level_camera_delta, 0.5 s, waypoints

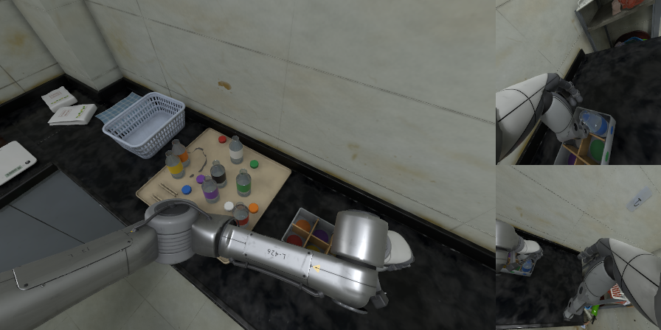R 276 264 -77, 0 100 0, 81 0 58, 104, tips 9 -10 133, 25 112 135, 7 113 135, -11 113 131. L 282 564 122, 1 100 -2, -98 1 -18, 52, tips 13 -17 134, 26 -84 135, 7 -85 135, -11 -44 70. Base. Camera 1470, -2 80 60, 100 3 0

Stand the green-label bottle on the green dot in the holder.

R500500500 L442432554501498501501t500500500i500500500m500500500r500500501 B500500500
